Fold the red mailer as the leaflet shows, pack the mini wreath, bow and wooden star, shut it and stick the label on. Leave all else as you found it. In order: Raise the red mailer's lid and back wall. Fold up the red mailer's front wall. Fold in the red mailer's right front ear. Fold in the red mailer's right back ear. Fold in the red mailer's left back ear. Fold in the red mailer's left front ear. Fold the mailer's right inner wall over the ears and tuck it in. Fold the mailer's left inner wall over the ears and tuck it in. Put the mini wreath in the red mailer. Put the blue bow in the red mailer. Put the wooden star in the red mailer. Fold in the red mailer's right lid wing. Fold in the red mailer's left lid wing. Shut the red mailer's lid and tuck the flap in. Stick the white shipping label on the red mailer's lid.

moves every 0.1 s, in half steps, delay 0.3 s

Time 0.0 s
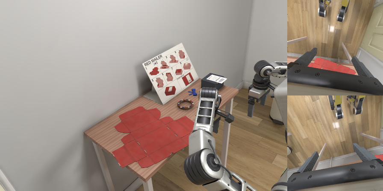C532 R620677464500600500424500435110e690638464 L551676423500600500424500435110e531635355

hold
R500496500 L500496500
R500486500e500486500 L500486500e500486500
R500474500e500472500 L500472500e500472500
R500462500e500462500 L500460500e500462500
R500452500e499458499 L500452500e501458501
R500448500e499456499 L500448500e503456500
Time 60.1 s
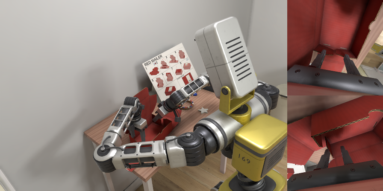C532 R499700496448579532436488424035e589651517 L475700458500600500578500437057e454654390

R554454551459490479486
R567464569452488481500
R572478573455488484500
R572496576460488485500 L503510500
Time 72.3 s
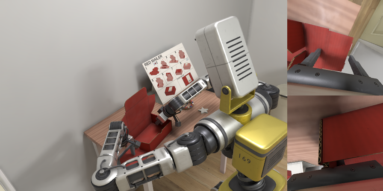C532 R500712501452580537439501421008e587653516 L459715437503600503439504421089e457655363

L506504511500500500500e496494513
L505496510e496490510
L503484508501500499500e499496504
L503468511504500496500
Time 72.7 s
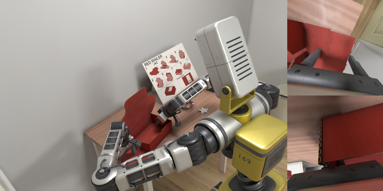C532 R500712501452580537439501421008e587653516 L460715438503600503439504421088e456655364

L508458515508500494500
L515452525512500492500
L522452533514502491500
L529458542511502491500
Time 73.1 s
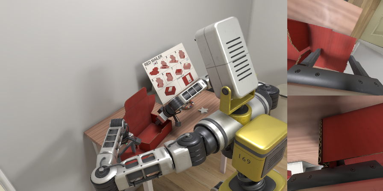C532 R500712501452580537439501421008e587654516 L460711439504600504439506421089e456654365

L535468551511502491500
L537484552511502491500
L528494541511500491500
L502498507510500492500
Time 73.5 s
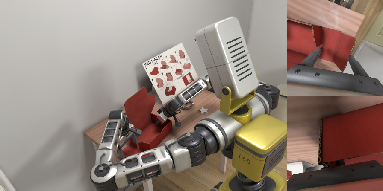C532 R500712501452580537439501421008e587654516 L465700444508599510440513421089e456652366

L471498469508500494460
L441490431514498494460
L423484412521498492460
L425496416525498490460
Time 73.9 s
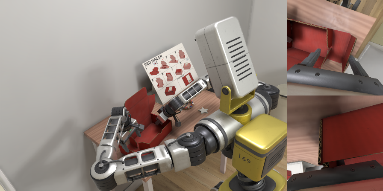C532 R500712501452580537439501421008e587654516 L468698449513598516440521423086e455653370

L441520434523498489469
L467550465519500488500
L490572493515500489500
L509570517508500494500
